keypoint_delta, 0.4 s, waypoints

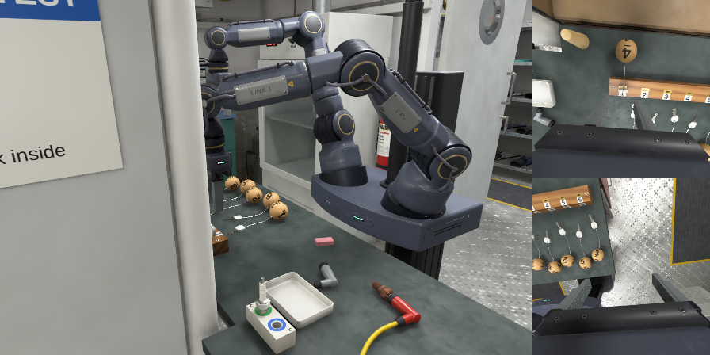R -155 167 1186, 0 100 0, -49 0 87, 110. L -123 307 729, 1 100 0, -53 0 85, 44. Camera 1322, 0 32 95, 100 2 0

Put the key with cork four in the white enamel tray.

R501500500 L493567498498500502499501503
